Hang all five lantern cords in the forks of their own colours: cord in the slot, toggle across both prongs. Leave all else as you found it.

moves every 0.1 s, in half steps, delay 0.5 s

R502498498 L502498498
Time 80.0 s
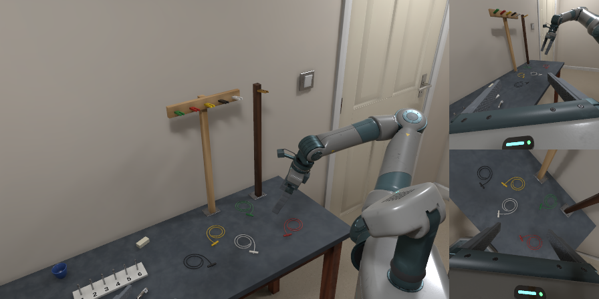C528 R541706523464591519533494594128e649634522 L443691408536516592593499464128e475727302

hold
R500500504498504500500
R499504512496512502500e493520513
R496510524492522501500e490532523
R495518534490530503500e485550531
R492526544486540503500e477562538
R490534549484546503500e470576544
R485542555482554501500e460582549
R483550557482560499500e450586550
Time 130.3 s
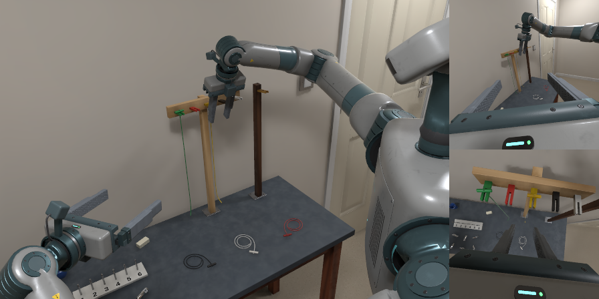C528 R488628531481593533587500550050e577586543 L443614408536516592593499464128e475650302

R489622443e451542488
R489622443498502500500e449542488
R491622443e449546484
R491622443500502500500e445550481
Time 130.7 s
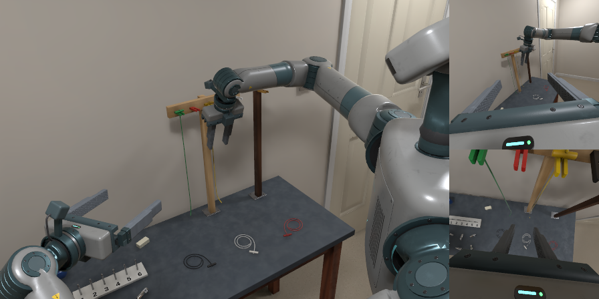C528 R486649522482593532587500549050e572592543 L443614408536516592593499464128e475650302

R488622445
R488622445500502500500
R488622445498502500500
R489622443e443562467
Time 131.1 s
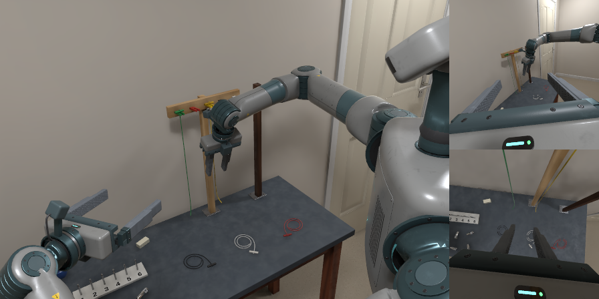C528 R484671513483593532588500548050e564599541 L443614408536516592593499464128e475650302

R491622443
R491620443500502502500
R490622445
R488620445
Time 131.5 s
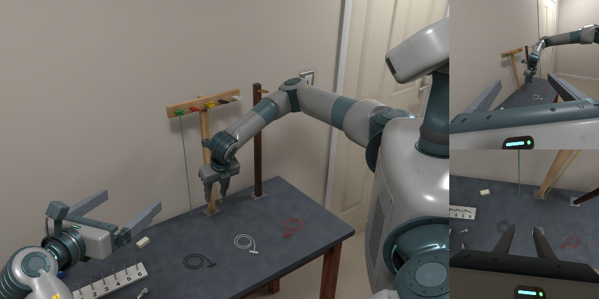C528 R481692504484593532588499547050e555609537 L443614408536516592593499464128e475650302

R488618447498502500500e452570450
R490610449
R493590459
R496566470
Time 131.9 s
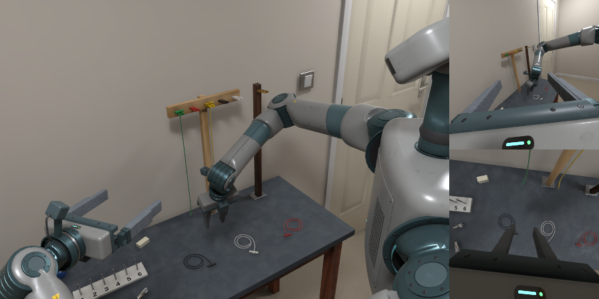C528 R479713494484593532589499545050e546621530 L443614408536516592593499464128e475650302

R499536482
hold
hold
hold
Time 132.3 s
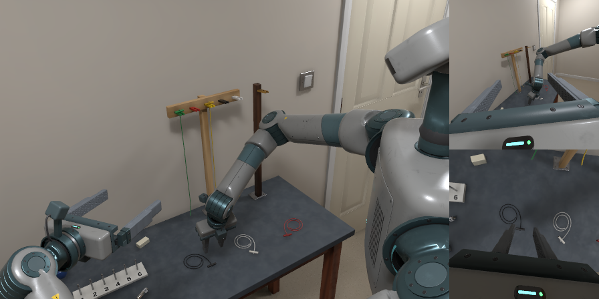C528 R477733486485594532590499544050e539633522 L443614408536516592593499464128e475650302

hold
hold
R500498502
hold
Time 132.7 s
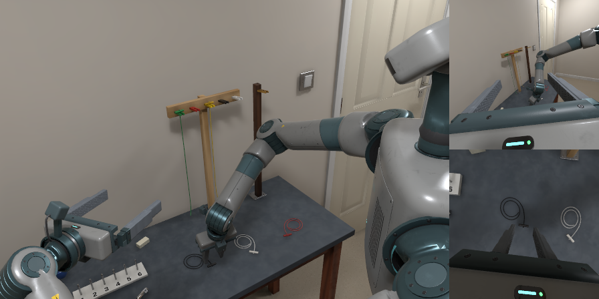C528 R477738484485594531590500545050e538636520 L443614408536516592593499464128e475650302

hold
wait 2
R500514506
R497528512
R495544516
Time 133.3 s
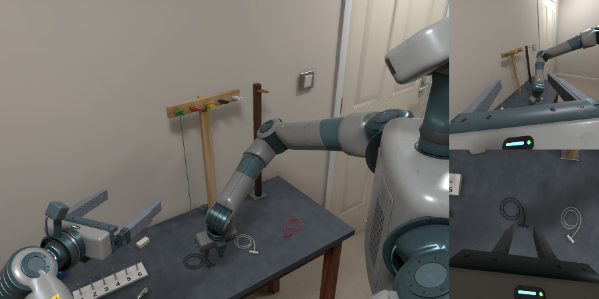C528 R477738484485594531589500545050e538636520 L443614408536516592593499464128e475650302

R493548517
R493546515
R493538515500502502500e491516485
R495524508e493510489
hold
